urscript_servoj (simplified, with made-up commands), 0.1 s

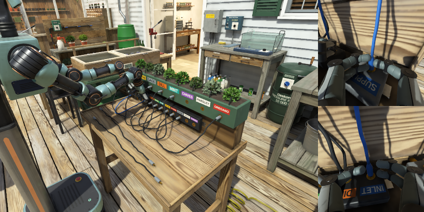R joints 38 -13 65 -7 -87 -82, 666 -112 52, 28 9 -96, 3 99 10, 21, tips 0 -20 130, 12 18 130, -12 19 130. L joints 45 -10 51 20 -82 -82, 672 33 54, 17 -47 -86, 0 88 -48, 5, tips 0 13 131, 12 -8 133, -12 -11 132. Torso joints 708. Base. Camera 7 -1097 629, 56 69 -47, 77 -64 -3
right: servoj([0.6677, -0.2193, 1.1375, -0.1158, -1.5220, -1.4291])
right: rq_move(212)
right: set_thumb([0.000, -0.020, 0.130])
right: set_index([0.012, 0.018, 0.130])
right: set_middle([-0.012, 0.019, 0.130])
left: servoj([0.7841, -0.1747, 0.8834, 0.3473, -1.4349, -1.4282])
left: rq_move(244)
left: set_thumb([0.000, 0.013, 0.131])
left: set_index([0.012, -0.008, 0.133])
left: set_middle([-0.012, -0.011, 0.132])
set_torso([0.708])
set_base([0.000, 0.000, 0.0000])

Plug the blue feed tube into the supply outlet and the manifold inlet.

right: servoj([0.6656, -0.2159, 1.1320, -0.1091, -1.5152, -1.4813])
right: rq_move(211)
right: set_index([0.012, 0.019, 0.130])
left: servoj([0.7885, -0.1748, 0.8748, 0.3478, -1.4317, -1.4295])
left: rq_move(255)
left: set_thumb([0.000, -0.013, 0.108])
left: set_index([0.012, 0.013, 0.116])
left: set_middle([-0.012, 0.013, 0.116])
set_base([0.000, 0.000, 0.0002])
